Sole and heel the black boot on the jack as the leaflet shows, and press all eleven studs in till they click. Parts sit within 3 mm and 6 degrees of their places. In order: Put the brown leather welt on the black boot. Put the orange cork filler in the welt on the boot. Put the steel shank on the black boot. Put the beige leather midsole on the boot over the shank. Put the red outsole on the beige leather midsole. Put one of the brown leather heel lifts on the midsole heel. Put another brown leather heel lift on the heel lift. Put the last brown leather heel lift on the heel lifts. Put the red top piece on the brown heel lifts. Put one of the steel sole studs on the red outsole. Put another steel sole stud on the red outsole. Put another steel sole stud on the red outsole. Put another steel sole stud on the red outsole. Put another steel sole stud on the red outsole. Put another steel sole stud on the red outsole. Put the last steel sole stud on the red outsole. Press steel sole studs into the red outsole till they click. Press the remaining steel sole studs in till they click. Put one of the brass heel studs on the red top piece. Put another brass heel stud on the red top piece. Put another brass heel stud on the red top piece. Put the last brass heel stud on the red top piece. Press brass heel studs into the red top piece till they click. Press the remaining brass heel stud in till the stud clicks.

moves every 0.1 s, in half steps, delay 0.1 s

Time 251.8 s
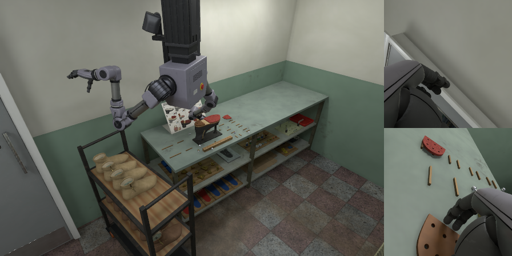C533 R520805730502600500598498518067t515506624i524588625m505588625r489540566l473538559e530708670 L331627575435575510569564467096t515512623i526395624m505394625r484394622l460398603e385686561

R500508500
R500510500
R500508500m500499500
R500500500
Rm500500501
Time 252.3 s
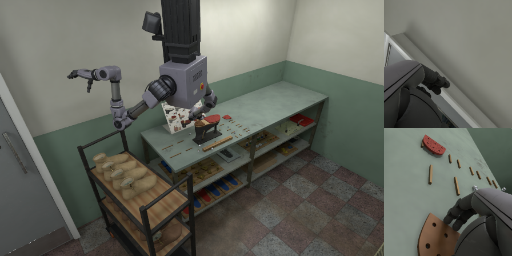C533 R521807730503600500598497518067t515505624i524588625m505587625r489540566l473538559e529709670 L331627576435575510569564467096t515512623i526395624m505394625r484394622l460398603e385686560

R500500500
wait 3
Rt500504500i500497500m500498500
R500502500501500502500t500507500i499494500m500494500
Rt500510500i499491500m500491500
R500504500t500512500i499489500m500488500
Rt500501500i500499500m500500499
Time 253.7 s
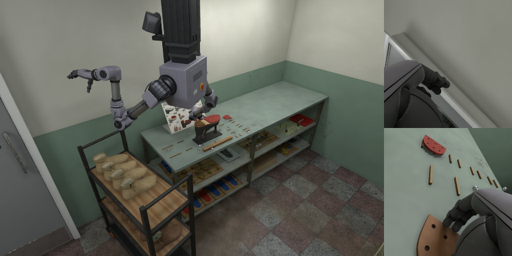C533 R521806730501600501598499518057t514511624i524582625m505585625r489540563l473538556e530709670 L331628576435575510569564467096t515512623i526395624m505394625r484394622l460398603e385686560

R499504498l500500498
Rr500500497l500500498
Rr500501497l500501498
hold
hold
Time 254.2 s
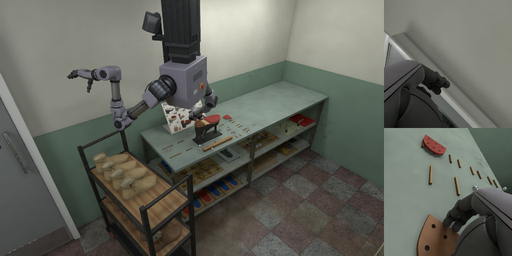C533 R521806730501600501598499518057t514511624i524582625m505585625r488541559l473538553e530709670 L331627576435575510569564467096t515512623i526395624m505394625r484394622l460398603e385686560

Rr500501498l500501498
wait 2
R499510498r500501499l500501499
R499516498
hold
R499516496
R499510496
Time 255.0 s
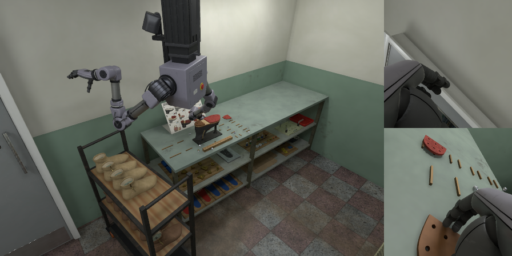C533 R521806731502600501598498518057t513511624i524582625m505585625r488543556l472540551e529709670 L331628576435575510569564467096t515512623i526395624m505394625r484394622l460398603e385686560

R499504496
R499502496
hold
hold
R499498498
R499492498
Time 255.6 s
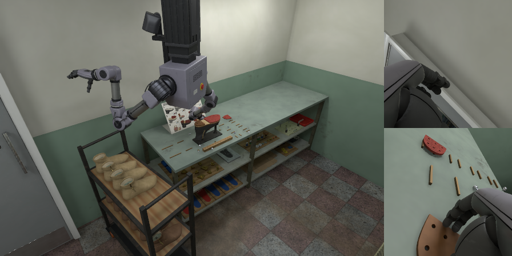C533 R520806730501600501598499518057t514512624i524582625m505585625r488543556l472540551e530709670 L331627576435575510569564467096t515512623i526395624m505394625r484394622l460398603e385686561

R500486500
R502480499
R500480500
R500482500
hold
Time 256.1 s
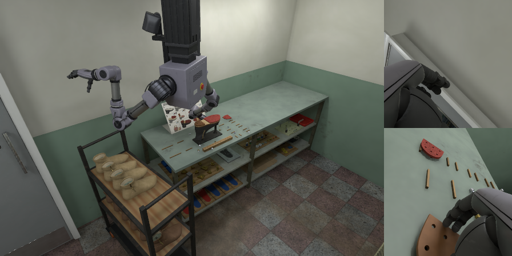C533 R520802730501600501598498518057t514512624i524582625m505585625r488543556l472540551e533707670 L331627575435575510569564467096t515512623i526395624m505394625r484394622l460398603e385686561

R500496500
hold
hold
R500494500
R498486501
R496480501500496500500
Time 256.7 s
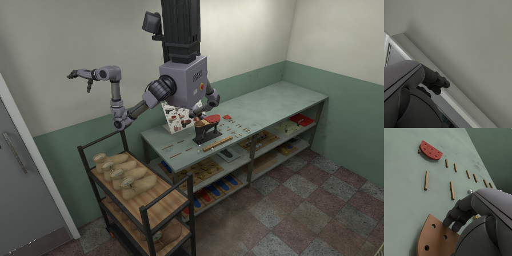C533 R520800730501600501598499518057t514512624i524582625m505585625r488543556l472540551e535706671 L331627575435575510569564467096t515512623i526395624m505394625r484394622l460398603e385686561

R491474502500494500500
R484468502500492500500
R475460504500488500500
R471454505498484501500
R465450504498482501500
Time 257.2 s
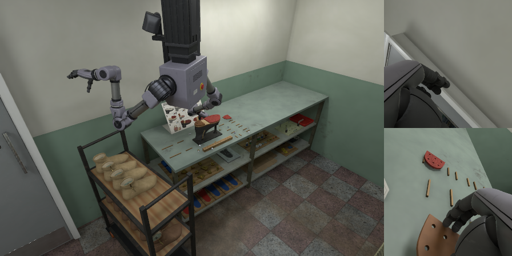C533 R516792730501600501597499525057t514512624i524582625m505585625r488543556l472540551e539704671 L331627575435575510569564467096t515512623i526395624m505394625r484394622l460398603e385686560

R464446505500480500500
R460442503500478500500
R461442505501478502500
R459440506500476503500
R461442505498478501500
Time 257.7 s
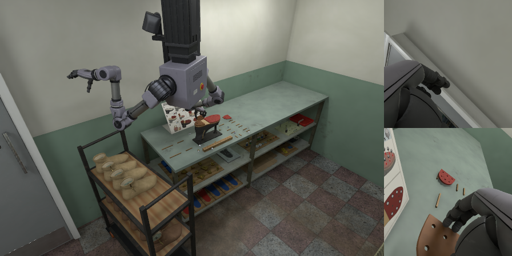C533 R507777732500600501590499543057t514512624i524582625m505585625r488543556l472540551e544701672 L331627575435575510569564467096t515512623i526395624m505394625r484394622l460398603e385686560

R460440503500478500500
R458440504500478500500
R458442504498478501500
R459442506500478503500
R461440505501478502500
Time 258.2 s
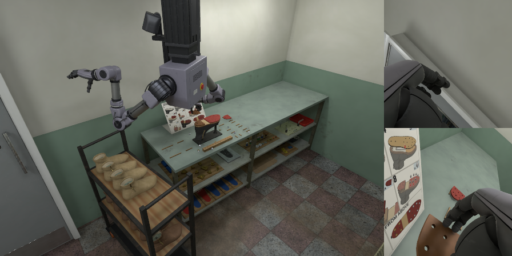C533 R496762732499600500580500560057t514512624i524582625m505584625r488543556l472540551e545699675 L331627575435575510569564467096t515512623i526395624m505394625r484394622l460398603e385686560

R462444503500478500500
R464448505500480500500
R466452505498482501500
R472460503498486501500
R483474501500490500500
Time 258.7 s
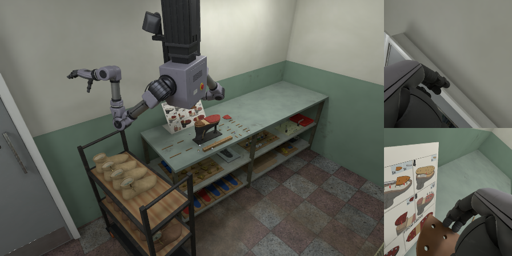C533 R487748734498600500568501573057t514512624i524582625m505584625r488543556l472540551e545697680 L331627575435575510569564467096t515512623i526395624m505394625r484394622l460398603e385686561

hold
hold
hold
hold
B500506495
B500516486
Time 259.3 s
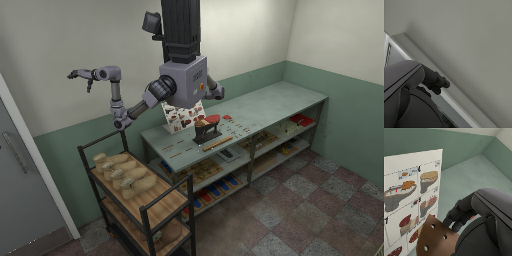C533 R485746734499600501566500575057t514512625i524582625m505584625r488543556l472540551e545697681 L331627575435575510569564467096t515512623i526395624m505394625r484394622l460398603e385686561

B501528476
B501539467
B502549458
B502557451
B503563446
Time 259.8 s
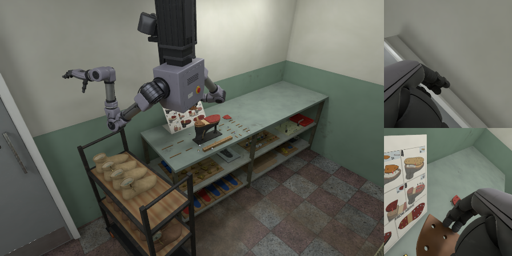C533 R492746717499600501574501568057t514512624i524582625m505584625r488543556l472540551e545696654 L321628577436575517565564459096t515512623i526395624m505394625r484394622l460398603e370686555

B503568442
B503569441
B503569440
B504567441
R500500503 B504564444
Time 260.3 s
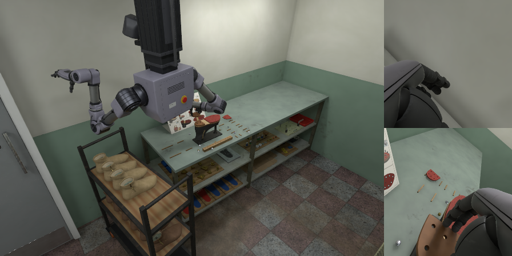C533 R499746683499600501586501551057t514512625i524582625m505584625r488543556l472540551e538696610 L302627581441575530555564447096t515512623i526395624m505394625r484394622l460398603e346686550

B503559450
B502551457
B501540465
B500528475
B500517485
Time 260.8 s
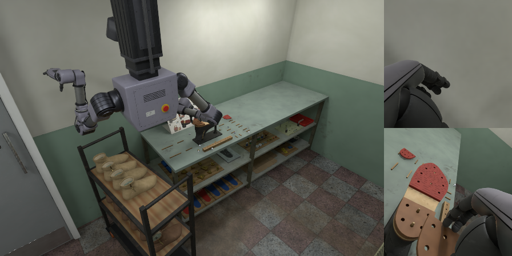C533 R498746657499600501593501537057t514512625i524582625m505584625r488543556l472540551e527697582 L289627587447575539546564438096t515512623i526395624m505394625r484394622l460398603e329686550

hold
hold
hold
hold
hold
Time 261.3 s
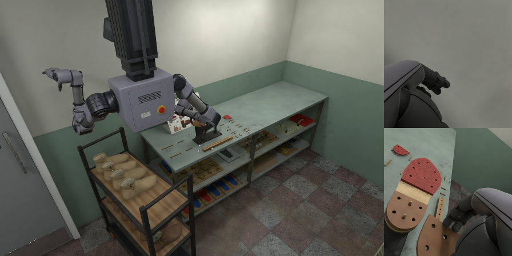C533 R499746655499600501594500535057t514512625i524582625m505584625r488543556l472540551e526697580 L288627588447575540545564438096t515512623i526395624m505394625r484394622l460398603e328686550

hold
R504500505500498500500
R504500509500496500500
R509498516499494498500
R513498520499492498500
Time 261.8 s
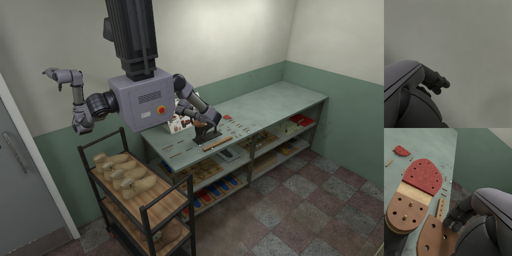C533 R500746656500600501593500537057t514512625i524582625m505584625r488543556l472540551e527695581 L288627588447575540545564438096t515512623i526395624m505394625r484394622l460398603e328686550

R517498529500488500500
R522500536500486500500
R524500542499482498500
R527500545500480497500
R526504541500482497500
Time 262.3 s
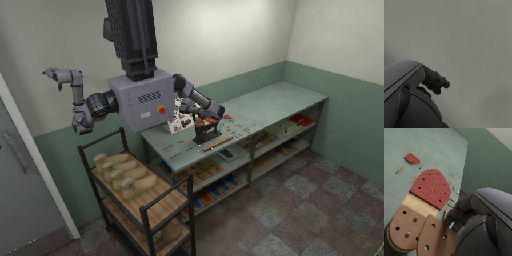C533 R504746664501600500588500548057t514512625i524582625m505584625r488543556l472540551e533688588 L287627588447575540545564438096t515512623i526395624m505394625r484394622l460398603e328686550

R521510534499486498500
R515518523500490500500
R508522514500494500500
R504520505
R498514501
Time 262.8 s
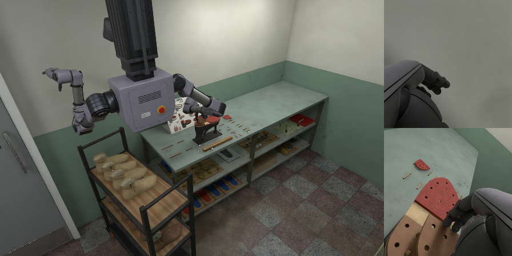C533 R509750671501600499583499556057t514512625i524582625m505584625r488543556l472540551e535684591 L288628588447575540545564438096t515512623i526395624m505394625r484394622l460398603e328686550

R500508500
hold
R500500500
hold
hold
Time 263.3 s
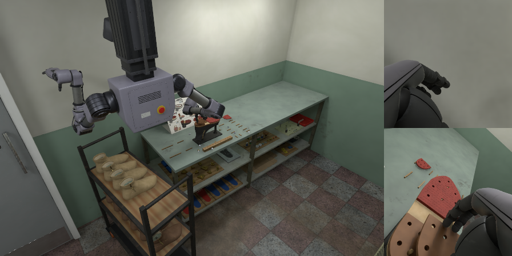C533 R509751671502600500583499556057t514512625i524582625m505584625r488543556l472540551e533687590 L288627588447575540545564438096t515512623i526395624m505394625r484394622l460398603e328686550

R496500505
R492502513
R486504521
R484506525
R483508523
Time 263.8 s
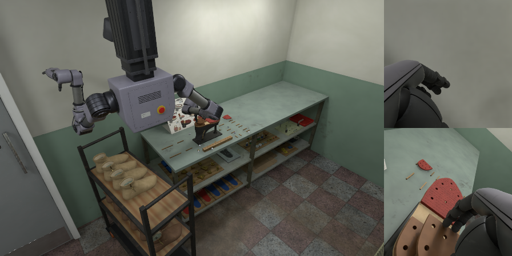C533 R507752674502600500583499556057t514512625i524582625m505584625r488543556l472540551e530690591 L288627588447575540545564438096t515512623i526395624m505394625r484394622l460398603e328686550

R487510520502500499500
R491512512
R496510505
R500506500
hold
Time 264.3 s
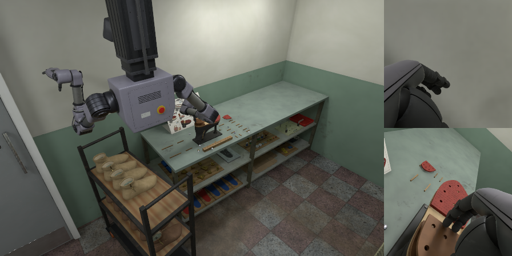C533 R505754678502600500583498556057t514512625i524582625m505584625r488543556l472540551e523697591 L288627588447575540545564438096t515512623i526395624m505394625r484394622l460398603e328686550

hold
R500500500
R500504500
R500508500
R498510501
R500510500
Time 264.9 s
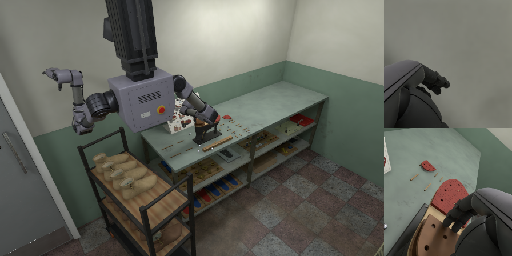C533 R504755678502600500583498556057t514512625i524582625m505584625r488543556l472540551e522697591 L288627588447575540545564438096t515512623i526395624m505394625r484394622l460398603e328686550

R500510500
R502512499
R500512500
R500510500
hold
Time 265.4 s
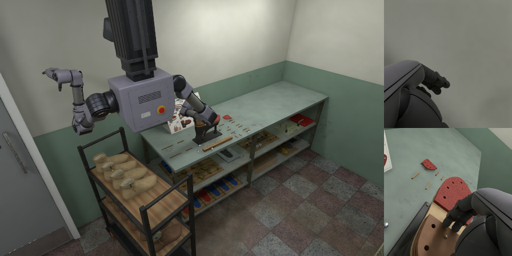C533 R504758678502600500583498556057t514511625i524582625m505584625r488543556l472540551e520699590 L288627588447575540545564438096t515512623i526395624m505394625r484394622l460398603e328686550

R500500500
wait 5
R501500502t502519497
Rt501512499i500495500m500495499r500499503l500499503
Rt501501500i500502500m500500499r500497506l500499504
Rt501495500i501505500m500503500r500498506l501497506
Ri501506500r500499506l501498506
